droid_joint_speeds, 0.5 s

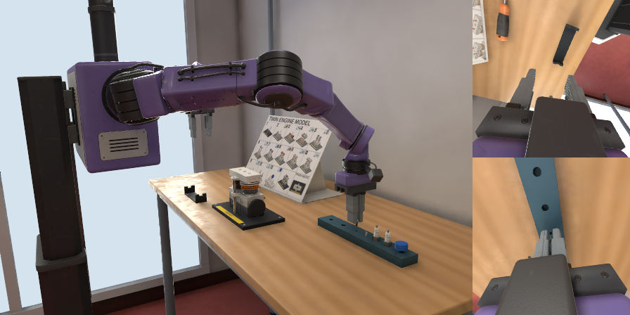R joints 101 44 51 74 -52 -73 -45, 582 -335 58, 0 0 -100, 100 -2 0, 8. L joints 120 72 68 129 -44 -109 7, 392 255 233, 0 0 -100, -99 -12 0, 52. Torso joints 796. Base. Camera -106 -1070 416, 43 88 -19, 90 -44 -4

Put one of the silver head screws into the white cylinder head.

[0.44, 0.14, 0.11, 0.52, 0.15, -0.45, 0.04, 1.00, -0.13, -0.35, -0.22, -0.37, -0.28, 0.46, 1.49, 0.45, 0.000, 0.000, 0.000, 0.000]
